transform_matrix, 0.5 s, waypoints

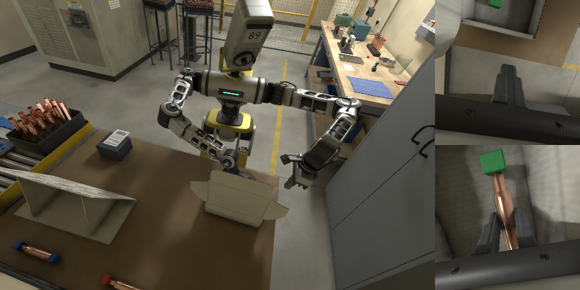R 500 98 866, 29 23 -93, 96 -10 27, 21. L 473 282 1010, -2 -19 -98, -99 11 0, 0. Base. Camera 956 60 1630, -71 -8 -70, -18 98 7
right matrix: 0.028 0.956 0.290 0.500 0.968 -0.098 0.229 0.098 0.248 0.275 -0.929 0.866; gripper: 0.021
left matrix: -0.106 -0.994 -0.018 0.473 -0.975 0.108 -0.193 0.282 0.194 -0.003 -0.981 1.010; gripper: 0.000
base: 0.000 0.000 0.000

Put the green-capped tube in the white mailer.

right matrix: 0.026 0.956 0.293 0.503 0.969 -0.097 0.229 0.097 0.247 0.277 -0.928 0.843; gripper: 0.036
left matrix: -0.106 -0.994 -0.018 0.473 -0.975 0.107 -0.194 0.282 0.194 -0.003 -0.981 1.011
